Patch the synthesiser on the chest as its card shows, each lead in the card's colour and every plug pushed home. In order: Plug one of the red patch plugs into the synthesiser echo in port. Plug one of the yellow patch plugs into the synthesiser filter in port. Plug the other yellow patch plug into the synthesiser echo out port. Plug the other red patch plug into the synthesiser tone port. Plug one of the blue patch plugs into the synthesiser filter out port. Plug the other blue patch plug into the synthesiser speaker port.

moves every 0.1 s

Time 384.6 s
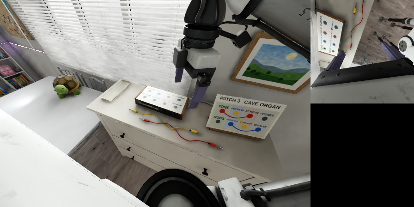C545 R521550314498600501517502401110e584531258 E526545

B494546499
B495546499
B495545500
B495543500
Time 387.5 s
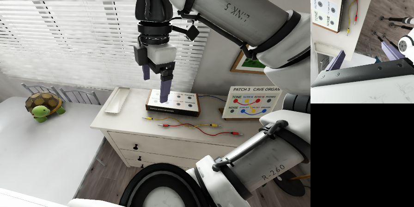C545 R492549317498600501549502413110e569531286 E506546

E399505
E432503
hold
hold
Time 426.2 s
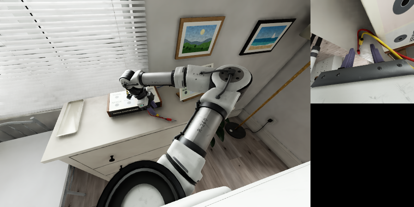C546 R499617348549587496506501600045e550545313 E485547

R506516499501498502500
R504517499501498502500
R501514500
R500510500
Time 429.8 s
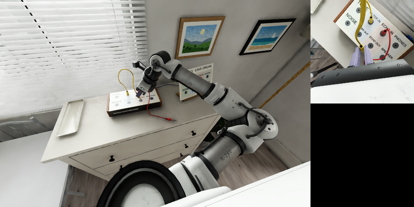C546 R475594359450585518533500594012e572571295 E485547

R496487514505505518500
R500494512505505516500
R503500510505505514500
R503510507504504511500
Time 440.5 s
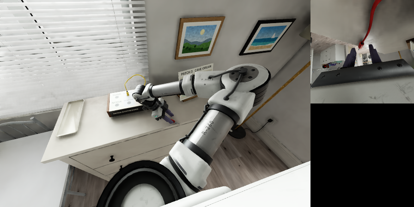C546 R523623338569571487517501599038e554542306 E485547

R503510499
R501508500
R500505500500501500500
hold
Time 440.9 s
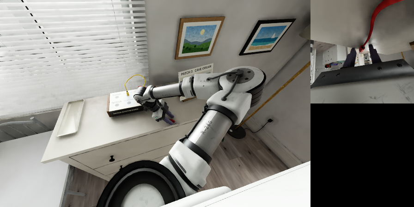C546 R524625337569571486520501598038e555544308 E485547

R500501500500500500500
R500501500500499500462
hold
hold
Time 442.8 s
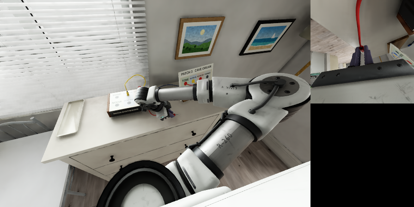C546 R523617343560577522481487597012e563541295 E485547

R498485519508471507500e533522458
R497484521508471508500e530519453
R496482523506471508500
R495479525505470508500
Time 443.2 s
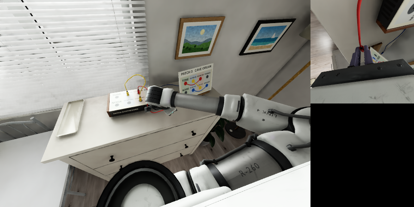C546 R522610352535579551445474579012e575548277 E485547

R495478528503469507500
R494477530502469506500
R492475532502469504500
R490474533501469502500
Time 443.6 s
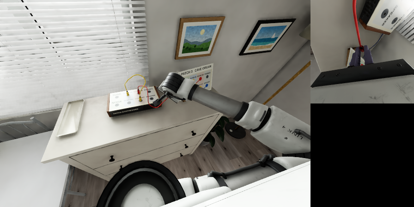C546 R519599365504579562418467547012e580556265 E485547

R489475533500469500500
R486475532499468498500
R484475531499468496500
R481476530498469495500
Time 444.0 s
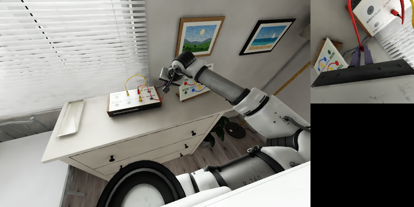C546 R513589378480580556405471507012e580559273 E485547

R478478528498470493500
R476480526498470491500
R473482522497471489500
R470484519497472487500
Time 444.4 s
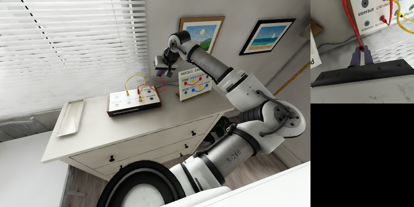C546 R503581388470586541407483467012e572557291 E485547

R467487516497472486500
R466490513497473485500
R465492510497474484500
R464493507498474483500
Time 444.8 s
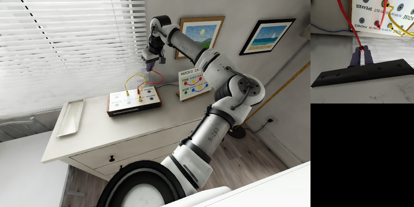C546 R488577393477594526425500434012e557550308 E485547

R463496504498475482500
R463498501498475481500
R463500498498476481500
R464502495498476480500
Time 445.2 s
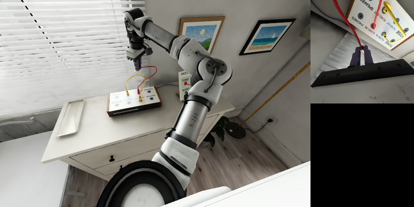C546 R472576393495598517455514412012e539543320 E485547

R465504492499477480500
R465504491500477480500
R467506488500477480500
R468508485500477480500
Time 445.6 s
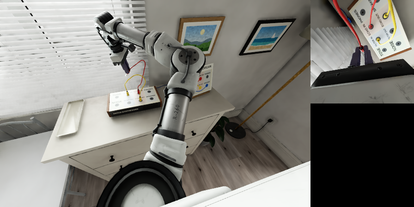C546 R458578389519596519492521403012e522538326 E485547

R471510483500477480500
R473511482500476480500
R475513481500476480500
R477514481501476480500
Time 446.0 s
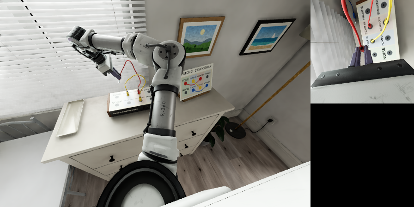C546 R447583381538588530532518407012e509535328 E485547

R479516481501476481500
R481518481500477481500
R484522484500479482500
R488525488500481485500
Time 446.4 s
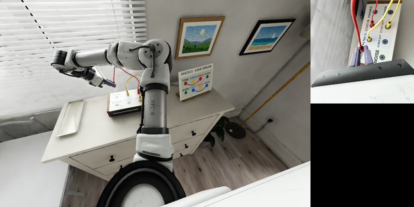C546 R439591374548576545563505423012e500535329 E485547

R495526495499487490500
R500522500499493494500
R501514502
hold
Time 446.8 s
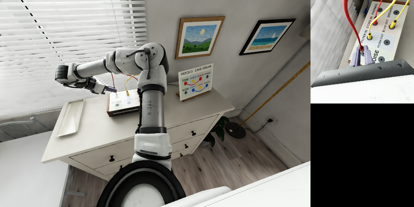C546 R439599374549572549571499429012e497538330 E485547

hold
hold
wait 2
R499501500
R498502499500499499500
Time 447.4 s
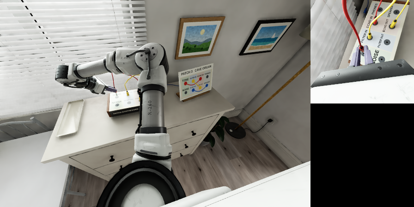C546 R438599374549572548570500429012e497538330 E485547

R498503499
R498504499500500499500
R498505500
R499506500
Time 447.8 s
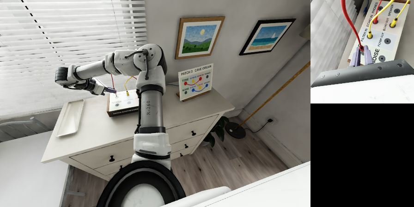C546 R438601374550572549571499429012e495539331 E485547

R500506500
R500506500
R500506500
R500506500
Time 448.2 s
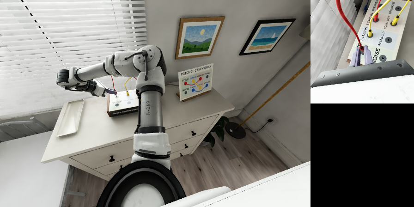C546 R438603374550572549571499429012e495540331 E485547

R500506500
R500506500
R500506500
R500507500
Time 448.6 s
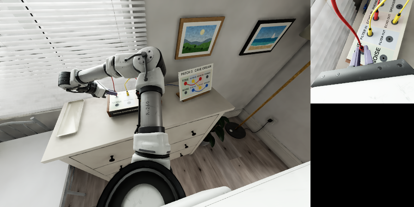C546 R438605374550571549571499429012e495541332 E485547

R500508500
R500508500
R500509500
R500510500
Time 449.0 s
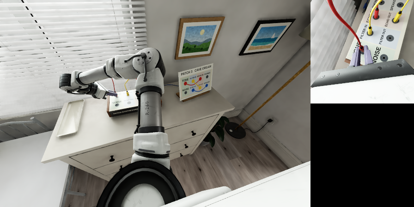C546 R437607374550571550571499429012e494542333 E485547

R500512500
R500512500
R500512500
R500512500
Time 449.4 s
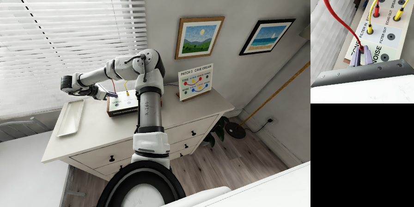C546 R437609374550571550571499429012e494543333 E485547

R500512500499500500500
R500514501
R500516501
R500519501
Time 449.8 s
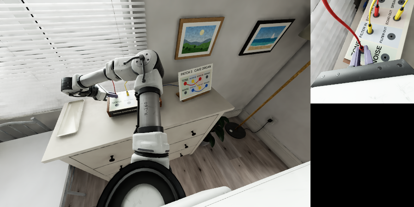C546 R437610374551569551570500429012e493543334 E485547

R501521501
R499502502499500500500
hold
hold
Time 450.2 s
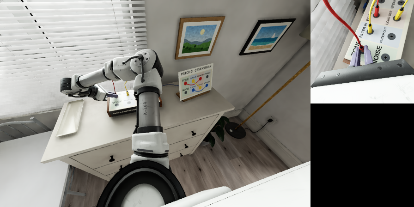C546 R437609374553569550570499429012e492543332 E485547

hold
hold
hold
R499499501
hold
hold
R500500500500500500500
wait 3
R500500500500500500516
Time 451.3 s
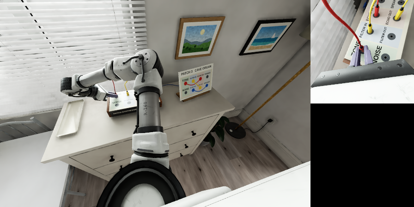C546 R438610374552569550570499429012e493543333 E485547

hold
hold
hold
hold
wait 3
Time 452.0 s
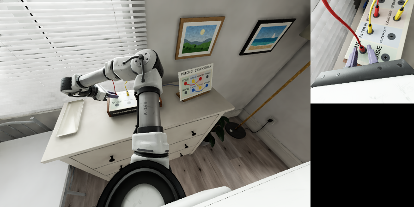C546 R438610374552569550570499429028e493543333 E485547

R495494496500500501500
R491487492
R490481485501500502500
R493479480502500504500
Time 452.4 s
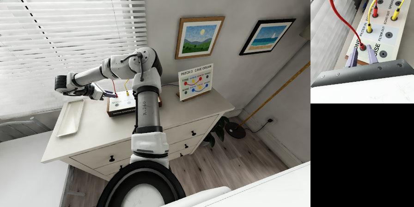C546 R435605370551569551570500429028e492540332 E485547

R501483480504499509500
R510489481504499514500e537497497
R521493481503498518500e555508499
R529496481501497519500e567509494
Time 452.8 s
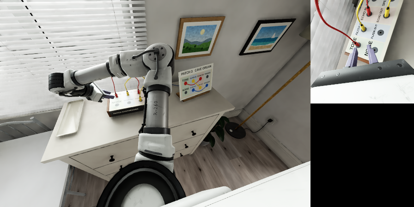C546 R438599362537575555570517431028e506538330 E485547

R539498481498497519500
R545500482496499519500
R550503487494501518500
R553505492492502517500
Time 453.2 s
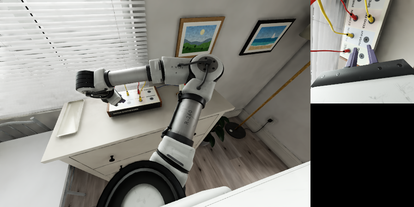C546 R456599355514584553564533431028e538544321 E485547

R553506498491502516500e574539458
R553507502491502514500e564539454
R552508508490502513500e552532452
R551508513489502513500e542531454
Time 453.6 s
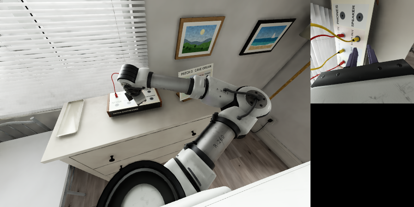C546 R478602356496591541555537425028e566558302 E485547

R548507520489502514500
R543507527488502514500
R535506535486503513500
R527505541486503512500
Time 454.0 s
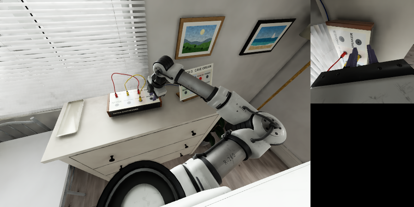C546 R497604366478594525545533417028e574571292 E485547

R515502547485503512500
R505500551485504512500
R496500553485504510500
R490500552485505509500
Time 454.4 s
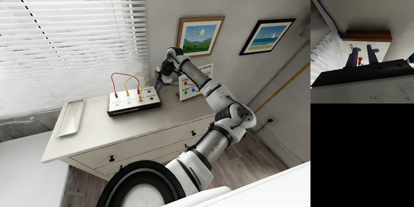C546 R501605387462592505536520409028e564574307 E485547

R486499549485505508500
R485500544486505506500
R486502536489504504500
R487505529493503502500
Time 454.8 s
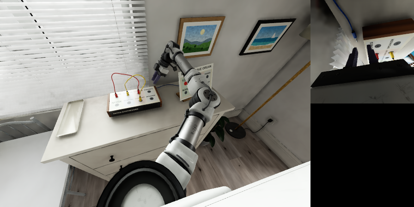C546 R495606405453587489529504404028e544573325 E485547

R490506520496501501500
R493506513498501500500
R497503507
hold
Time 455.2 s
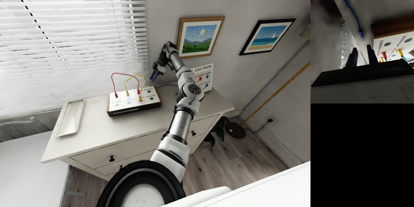C546 R492608411451586486528500404028e534573331 E485547

hold
R500500500
hold
hold
Re501496499
